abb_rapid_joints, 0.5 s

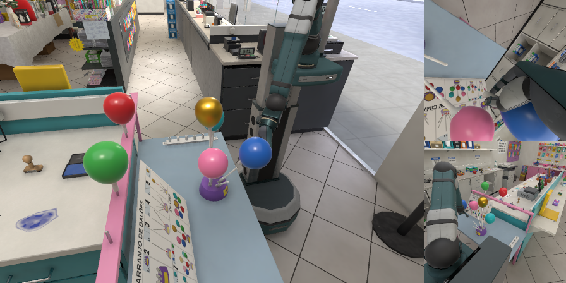R joints 42 49 107 -27 -106, 505 -454 144, 15 -91 -38, 75 35 -56, 1, tips 16 35 125, 16 59 126, 7 44 69. Torso joints 829. Base. Camera 1054 -720 673, -77 21 -60, 25 97 3
MoveAbsJ [42.3,49.1,107.1,-26.7,-106.5], vmax, fine, tool0;
g_MoveTo 1.5;
Set_thumb [16.2,35.1,125.0];
Set_index [15.9,59.3,126.2];
Set_middle [6.7,43.9,68.7];
Set_torso [829.4];
Set_base [0.0,0.0,0.0];

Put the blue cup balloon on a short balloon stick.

MoveAbsJ [44.6,65.1,98.3,-33.5,-108.4], vmax, fine, tool0;
g_MoveTo 0.0;
Set_thumb [17.0,40.4,123.7];
Set_index [16.7,53.5,124.7];
Set_middle [6.6,43.8,68.9];
